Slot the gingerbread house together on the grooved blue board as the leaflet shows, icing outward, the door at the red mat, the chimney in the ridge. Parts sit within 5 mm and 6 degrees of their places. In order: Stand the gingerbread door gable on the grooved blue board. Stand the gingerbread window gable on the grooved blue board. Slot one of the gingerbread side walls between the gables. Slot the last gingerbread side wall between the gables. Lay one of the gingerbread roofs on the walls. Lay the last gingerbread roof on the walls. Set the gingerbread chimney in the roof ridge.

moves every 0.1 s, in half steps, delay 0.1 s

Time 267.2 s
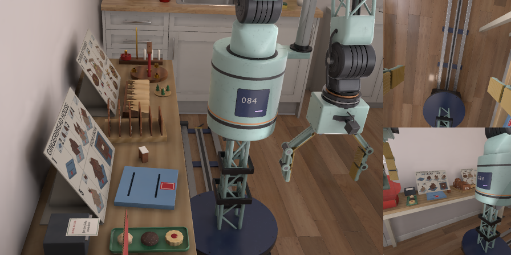C530 R596673482500600500400500490176e587482532

hold
R500502500
R500510500e500510500
R500522500e500522500
R500532500e499534502
R500540500e500540500
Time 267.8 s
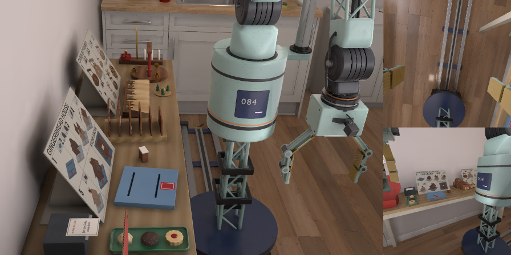C530 R596676482500600500400500490176e587485531

R500548500e502546494
R501548498e502544494
R500546500e501544496
R499542502e500542500
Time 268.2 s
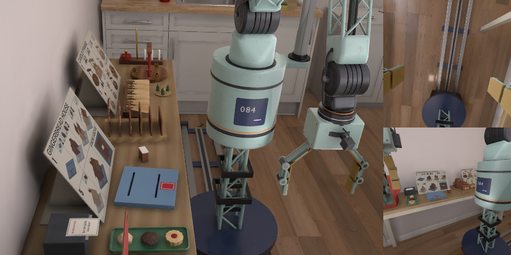C530 R596686482500600500400500490176e587494531

R500542500e499542502
R500542500e499542502
R500542500e500542500
R500540500e499540502
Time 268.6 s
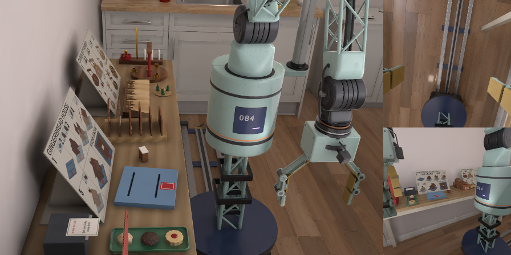C530 R596694482500600500400500490176e587504531

R500542500e500542500
R500542500e500542500
R500540500e500540500
R500540500e500540500
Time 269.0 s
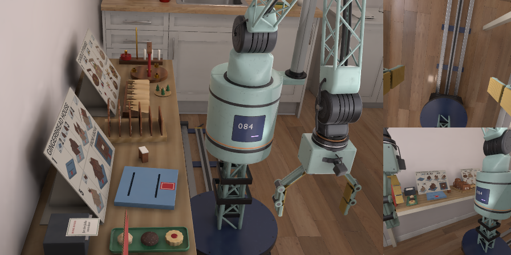C530 R596705482500600500400500490176e587513530

R500540500e500540500
R500540500e500540500
R500540500e500540500
R500540500e499540502
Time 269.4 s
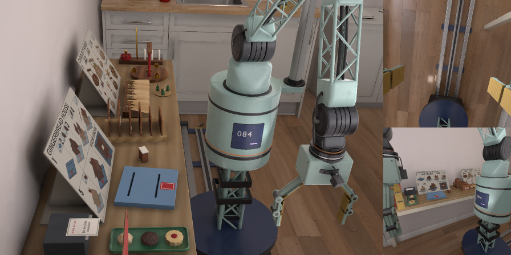C530 R596712482500600500400500490176e587522530

R500540500e499540502
R500540500e499540502
R500536500e501536504
R500526500e500530508
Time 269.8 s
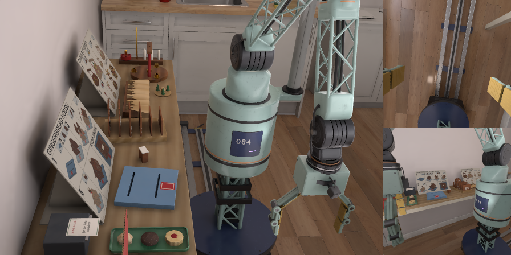C530 R596721482500600500400500490176e587531531

R502514501e500516508
R500504500
hold
hold
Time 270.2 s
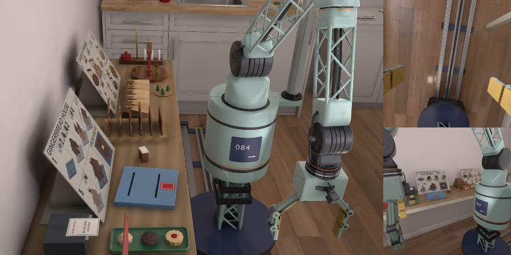C530 R596726482500600500400500490176e587535532

hold
hold
B499500500
B495500500
B488500500
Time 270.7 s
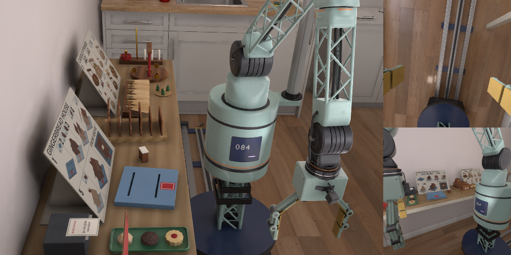C530 R596726482500600500400500490176e587535532

B480500500
B473500500
B467501501
B461501501
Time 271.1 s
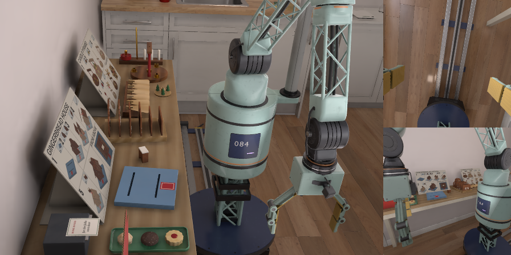C530 R595726488500600500400500490176e586535540

R502500501 B455500500
B450500500
B446500501
B442501501
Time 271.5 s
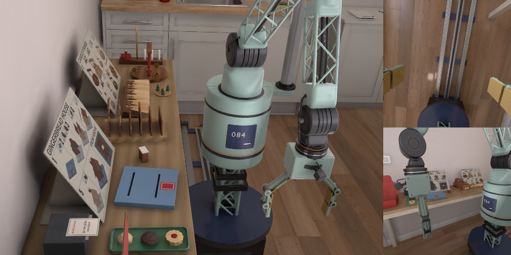C530 R594726509500600500400500490176e584535559

B438501500
B435500501
B434501501
B433501501
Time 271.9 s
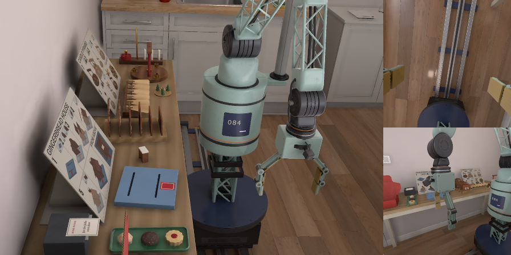C530 R592726532500600500400500490176e582535585

B433501501
B433501500
B433501500
B435501501
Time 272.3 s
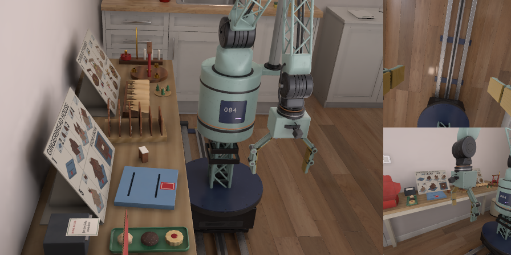C530 R590726565500600500401500490176e580535615

B438501501
B442501501
B446501500
B451501500
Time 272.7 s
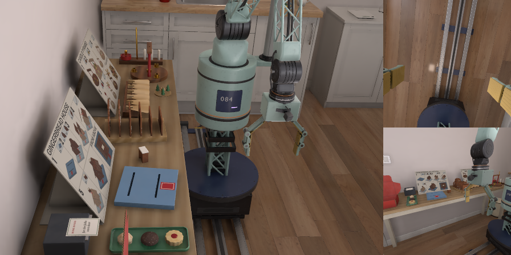C530 R588726589500600500401500490176e578535642

B456500500
B461500501
B467501501
B474501501
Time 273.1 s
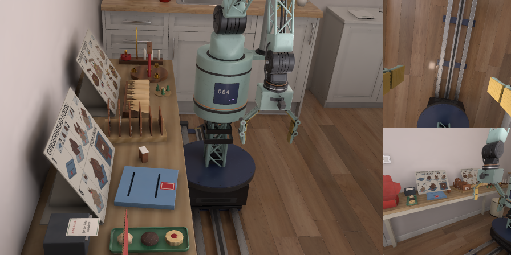C530 R586726610500600500401500490176e576535662

B481500500
B488500500
hold
hold
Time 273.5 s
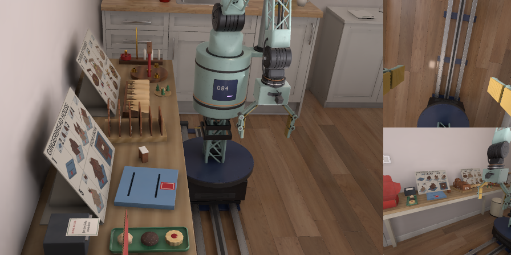C530 R586726621500600500401500489176e576535671

hold
hold
hold
R494500500
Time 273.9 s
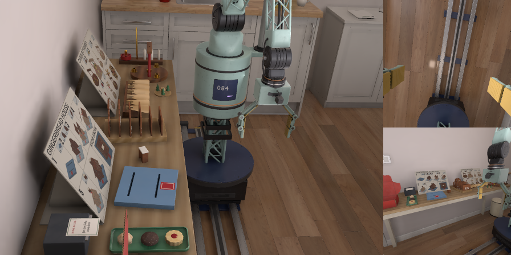C530 R586726621500600500401500489176e576535671

R485498502500502500500
R470494502500506500500
R453490503500508500500
R426484506500512500500
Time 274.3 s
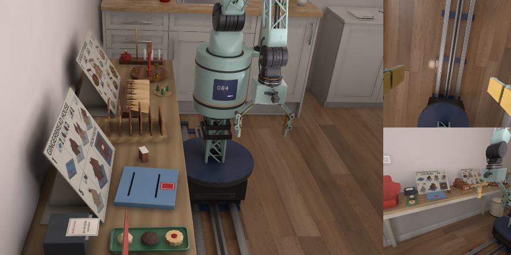C530 R581725621500600500400500492176e573534671

R404480508500518500497
R390476508499522502500
R384476506498526506493
R383474510497530510500
